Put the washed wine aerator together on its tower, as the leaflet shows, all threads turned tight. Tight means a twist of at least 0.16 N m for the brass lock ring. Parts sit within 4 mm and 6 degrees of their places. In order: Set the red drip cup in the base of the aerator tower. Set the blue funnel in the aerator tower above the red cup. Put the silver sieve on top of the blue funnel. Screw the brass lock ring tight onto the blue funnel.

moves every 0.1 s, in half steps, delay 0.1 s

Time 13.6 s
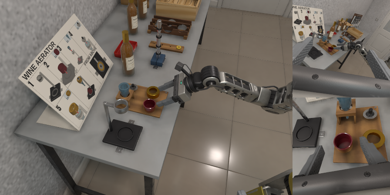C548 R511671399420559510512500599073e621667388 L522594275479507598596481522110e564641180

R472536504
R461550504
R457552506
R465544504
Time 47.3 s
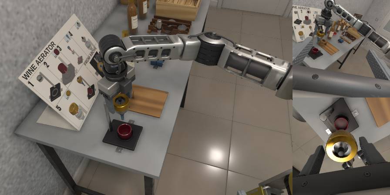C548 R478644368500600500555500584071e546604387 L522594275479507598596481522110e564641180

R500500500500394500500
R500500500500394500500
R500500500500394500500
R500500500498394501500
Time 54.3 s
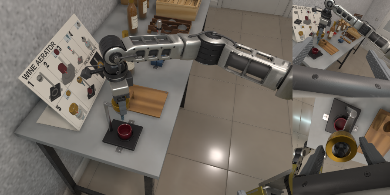C548 R478644368500600500463500593071e546603387 L522594275479507598596481522110e564641180

R500500500500394500500
R500500500500394500500
R500500500500394500500
R498500501500396500500
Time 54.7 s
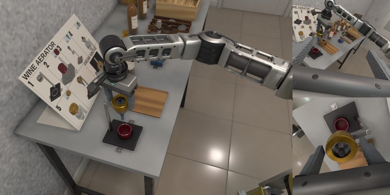C548 R478644368500600500408500539071e546603388 L522594275479507598596481522110e564641180

R498500501500396500500
R500500500500394500500
R500500500500394500500
R500500500500394500500
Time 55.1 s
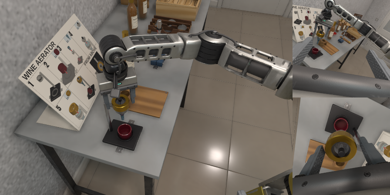C548 R478644368500600500404500471071e546603388 L522594275479507598596481522110e564641180

R500500500500394500500
R500500500500400500500
R500500500500438500500
R500500500500478500500
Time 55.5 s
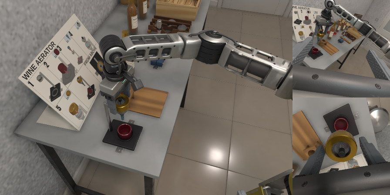C548 R478644368500600500452500412071e546602388 L522594275479507598596481522110e564641180

hold
R502500499500500500482
hold
R500500500
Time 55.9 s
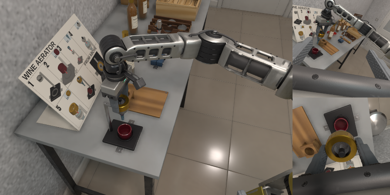C548 R478644368500600500461500408057e546602388 L522594275479507598596481522110e564641180

hold
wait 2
R500500500500546500500
R500500500500590500500
R500500500500604500500
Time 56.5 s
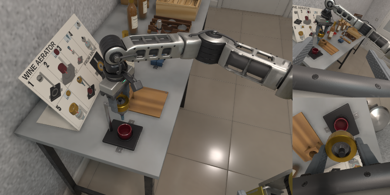C548 R478644368500600500441500419057e546602388 L522594275479507598596481522110e564641180

R500500500500604500500
R500500500500606500500
R500500500500606500500
R499500498500606500500
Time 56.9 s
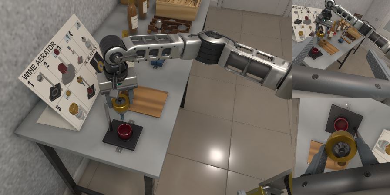C548 R478644368500600500401500485057e546603388 L522594275479507598596481522110e564641180

R499500498500606500500
R499500498500606500500
R499500498500606500500
R499500498500606500500
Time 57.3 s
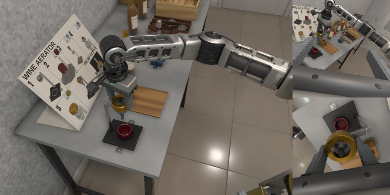C548 R478644368500600500420500560057e546603388 L522594275479507598596481522110e564641180

R499500498500606500500
R499500498500606500500
R497500499500606500500
R497500499500606500500
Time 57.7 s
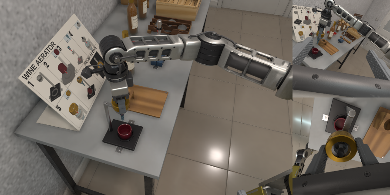C548 R478644368500600500487500599057e546604387 L522594275479507598596481522110e564641180

R498500501500606500500
R498500501500606500500e500496500
R498500501501606502500
R498500501501606502500
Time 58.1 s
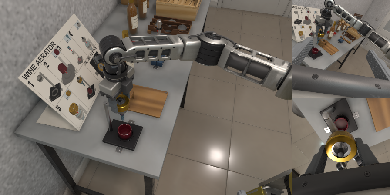C548 R478644368500600500561500579057e546604387 L522594275479507598596481522110e564641180

R498500501500606500500
R498500501500606500500
R498500501500606500500
R498498501500606500500
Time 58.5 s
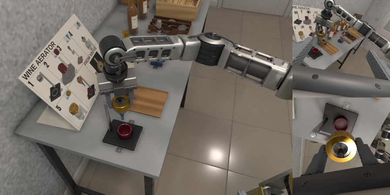C548 R478645368500600500599500512057e546604387 L522594275479507598596481522110e564641180

R498498501500606500500
R500498500500606500500
R500498500500600500514
R500498500500562500500
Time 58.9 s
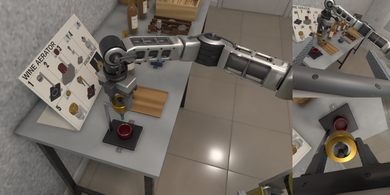C548 R478645368500600500578500438057e546605387 L522594275479507598596481522110e564641180

R500500500500522500500
hold
R500502500500492500500
R500500500500456500500
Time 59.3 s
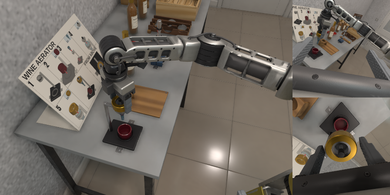C548 R478644368500600500566500425071e546605387 L522594275479507598596481522110e564641180

R500500500500416500500
R500500500500398500500
R500500500500394500500
R501498502500394500500
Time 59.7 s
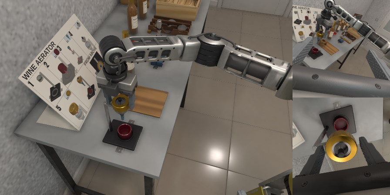C548 R478645368500600500597500476071e546605387 L522594275479507598596481522110e564641180

R501498502500394500500
R500500500500394500500
R499500498500394500500
R500500500500394500500
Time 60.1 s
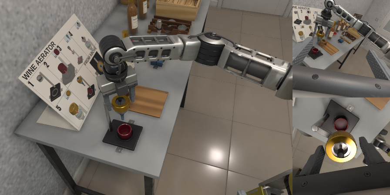C548 R478644368500600500585500553071e546604387 L522594275479507598596481522110e564641180

R500500500500394500500
R500500500500394500500
R500500500500394500500
R500500500498394501500
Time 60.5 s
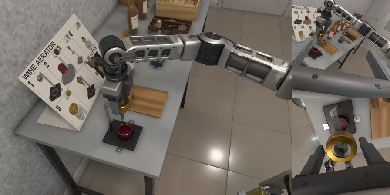C548 R478644368500600500521500598071e546604387 L522594275479507598596481522110e564641180

R500500500498394501500
R500500500500394500500
R500500500500394500500
R500500500500394500500
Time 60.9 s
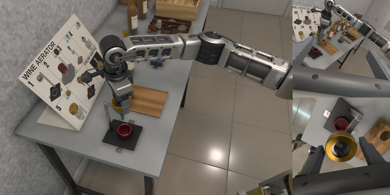C548 R478644368500600500445500584071e546603387 L522594275479507598596481522110e564641180

R500500500500396500500
R500500500500396500500
R500500500500394500500
R500500500500394500500
